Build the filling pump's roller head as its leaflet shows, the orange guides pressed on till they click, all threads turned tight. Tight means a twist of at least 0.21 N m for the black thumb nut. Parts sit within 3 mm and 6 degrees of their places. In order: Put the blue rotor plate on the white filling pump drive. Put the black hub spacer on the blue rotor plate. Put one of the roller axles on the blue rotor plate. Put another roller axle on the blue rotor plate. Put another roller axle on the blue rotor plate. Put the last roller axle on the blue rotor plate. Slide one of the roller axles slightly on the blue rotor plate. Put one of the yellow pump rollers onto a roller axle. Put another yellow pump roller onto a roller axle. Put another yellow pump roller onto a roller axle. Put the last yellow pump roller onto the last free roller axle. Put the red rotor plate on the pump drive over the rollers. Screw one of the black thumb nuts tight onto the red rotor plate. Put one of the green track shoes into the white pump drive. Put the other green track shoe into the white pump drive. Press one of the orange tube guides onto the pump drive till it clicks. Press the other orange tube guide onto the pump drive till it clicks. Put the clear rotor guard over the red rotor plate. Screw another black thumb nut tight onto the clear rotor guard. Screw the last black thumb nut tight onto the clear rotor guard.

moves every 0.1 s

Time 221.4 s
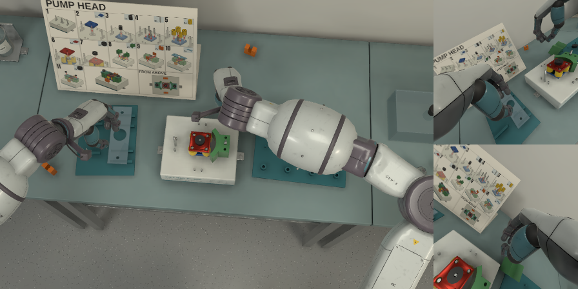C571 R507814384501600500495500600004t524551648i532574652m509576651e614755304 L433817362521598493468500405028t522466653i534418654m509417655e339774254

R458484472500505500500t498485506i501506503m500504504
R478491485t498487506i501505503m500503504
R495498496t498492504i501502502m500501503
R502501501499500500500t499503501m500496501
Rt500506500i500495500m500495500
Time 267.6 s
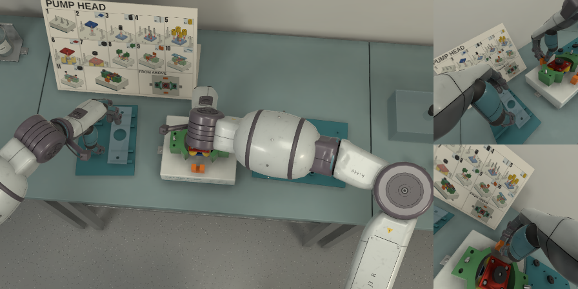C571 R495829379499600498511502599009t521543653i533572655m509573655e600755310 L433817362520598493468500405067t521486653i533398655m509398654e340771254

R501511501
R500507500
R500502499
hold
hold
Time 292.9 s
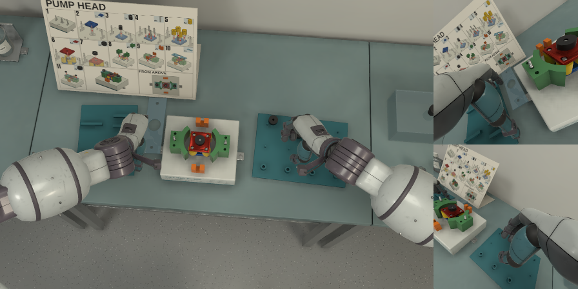C571 R554818354479598496483500599036t522530653i533586654m509586654e662771258 L453843365501600499493499400084t522513652i522371653m509446593e359750278

L497496511500509500500t500487502i500513502
L498497509500513500500t500487501i500513501
L498497507500516500500t500490500i500512500
L498497507500516499500t500491500i500511500
L498498507500516499500t500491500i500511495
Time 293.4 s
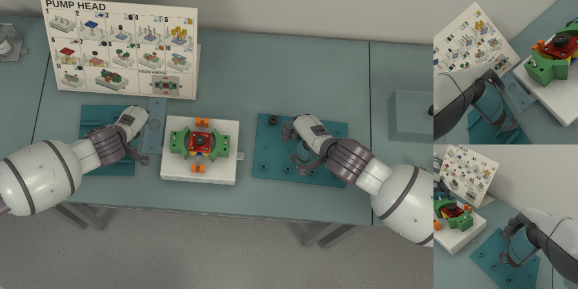C571 R554818354479598496483500599036t522530653i533586654m509586654e662771258 L451842369501600499473499404058t522496654i522390655m509446593e357751276

L498499507500516500500t500491497i501510489
L499499506500516500500t500491492i502510484
L500498506500516499500t501492487i502509485
L500498506500516499500t502491484i502509491
L499500506500516500500t502492487i502509497
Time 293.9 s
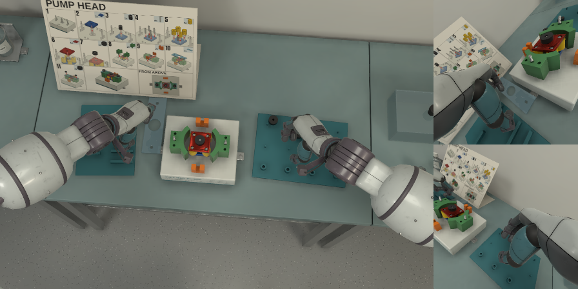C571 R554818354479598496483500599036t522530653i533586654m509586654e662771258 L451841373501600499445500417032t523480641i525409636m509446593e356754276

L499500506500516500500t501491492i501510499
L500500506500517499500t500491497i501510500
L500500505500517499500t500491499i501505500
L500500506500516500500i500504500
L501500506500516500500t500494500i500502500
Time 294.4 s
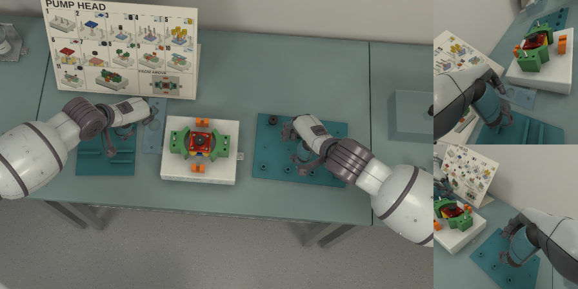C571 R554818354479598496483500599036t522530653i533586654m509586654e662771258 L451840376501600500425501434015t524468634i526421635m509446593e356760279

L501500506500516500500t500493500
L501501506499516500500t500501499i500504499m500500499
L501500506499516500500t500502500i500501500
L501501506500516499500t500500499
L501501506500516499500t500497500
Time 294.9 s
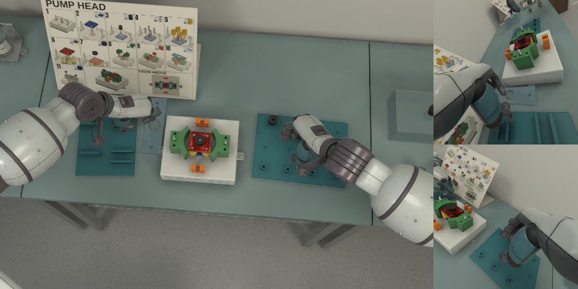C571 R554818354479598496483500599036t522530653i533586654m509586654e662771258 L451840379501600500408501460010t524465633i526424635m509446592e358766285

L501501506500516500500t500499500i500500499
L502501506499517500500t501496498i501505498m500500498
L502501507499516500500t500498500i500499500m500500501
L502502507499516500500m500500501
L502502507500516500500
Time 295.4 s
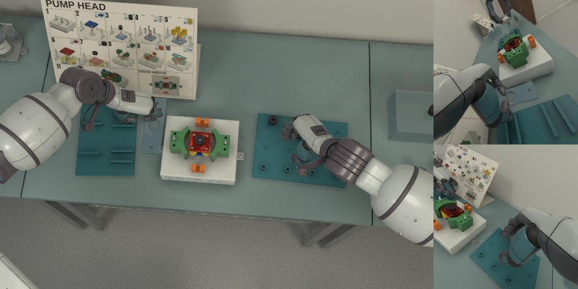C571 R554818354479598496483500599036t522530653i533586654m509586654e662771258 L452841382502600499401502488006t524461633i527424635m509446593e363770292

L502502507500516500500
L502502507500513500500
L502501505499510500500
L502501503
hold
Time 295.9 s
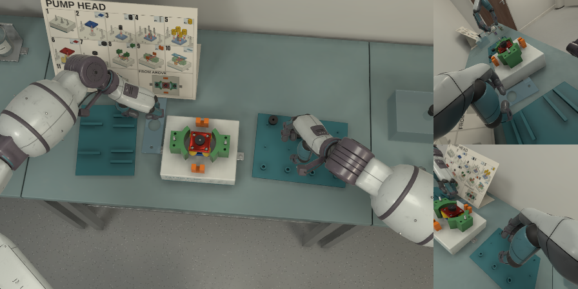C571 R554818354479598496483500599036t522530653i533586654m509586654e662771258 L453841385502600499400503508006t524461633i526423635m509446593e368772299

hold
hold
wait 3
L500506499
L501513497
L502521497500500498500
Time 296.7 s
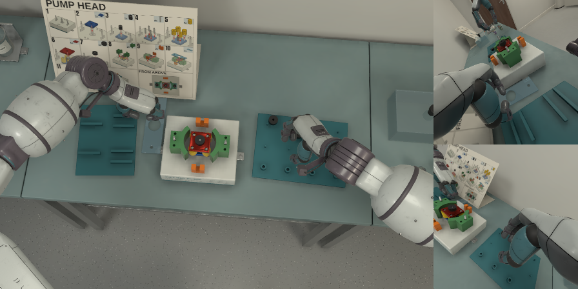C571 R554818354479598496483500599036t522530653i533586654m509586654e662771258 L453844384502600498400502508006t524461633i526423635m509446593e368773299

L503523497
L502523498501500498500
L501520498501500498500
L501518499
L502512500
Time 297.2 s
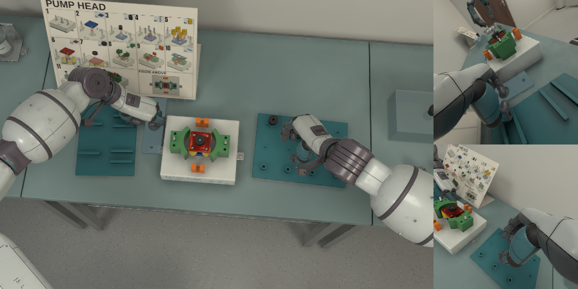C571 R554818354479598496483500599036t522530653i533586654m509586654e662771258 L454854384506600499401506508005t523460633i526423635m509446593e367778299

L502508500
L501503499
Lt501501501
hold
Lt502501501i500498501
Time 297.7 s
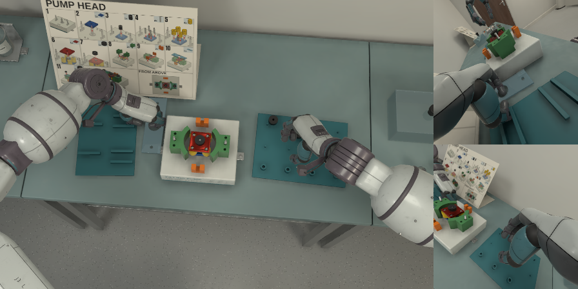C571 R554818354479598496483500599036t522530653i533586654m509586654e662771258 L454855384506600499401506508005t523460633i526424635m509446593e367778299

Lt501498501i500503501
Lt501496501i500504501
Li501505500
Lt501496500i501506499
Lt501496500i501506500
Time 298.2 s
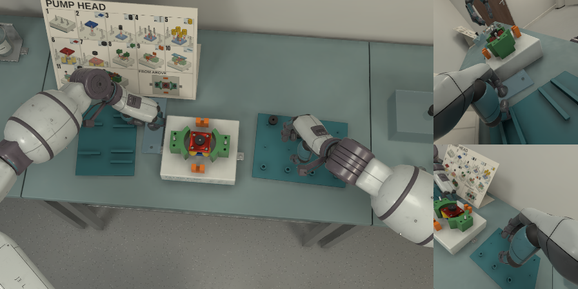C571 R554818354479598496483500599036t522530653i533586654m509586654e662771258 L454855384505600499400505508000t523458633i527429636m509446593e367778299

L501502500i500505500
Lt501496500i500504500
Lt501500499i500501499
Lt501497498i501503498m500500498
Lm500501496
Li501504498
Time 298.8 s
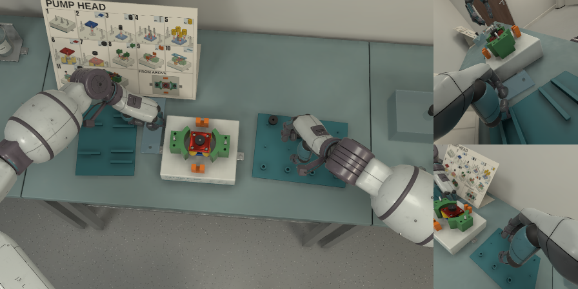C571 R554818354479598496483500599036t522530653i533586654m509586654e662771258 L454855384505600499400505508000t523457633i528432635m509446592e367778299

Lt501496499m500500496
Lm500500496
Lt501495498i500505498m500500496
Lt501494498m500499497
L500501500i501506497
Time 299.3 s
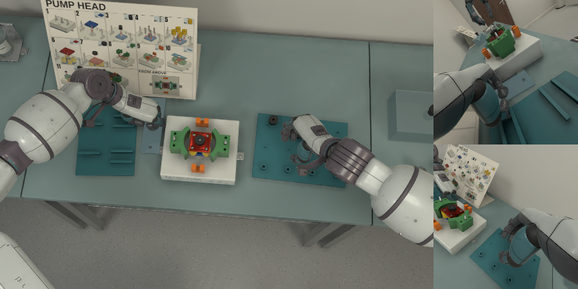C571 R554818354479598496483500599036t522530653i533586654m509586654e662771258 L454855384505600499400505508000t523457633i527433636m509446585e367778299

Lt501493497
L500500500t502492497
Li502507496
hold
Lt502491496i502509495m500500499
Lt501490496m500500498
Li501510494
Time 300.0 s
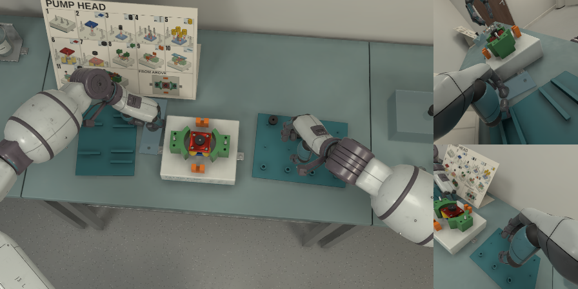C571 R554818354479598496483500599036t522530653i533586654m509586654e662771258 L454855384505600499400506508000t524456633i529433636m509445583e367778299

Lt502489495
Li501511494m500500499
Lt502491496i501509495m500499498
L500498500t501493497i500508496m500499497
L500496500t501491496i500509495
L499494500t502492496i501508495m500500498
L499493499t502493497i501507496
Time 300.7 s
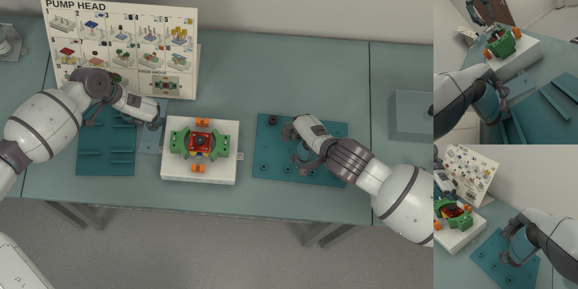C571 R554818354479598496483500599036t522530653i533586654m509586654e662771258 L454854384505600499400506508000t523456633i527433636m509444579e367778299

L499492499
L500491499
L499490499
L499490499t502492497i502509495
L499490499t502491496i502510494
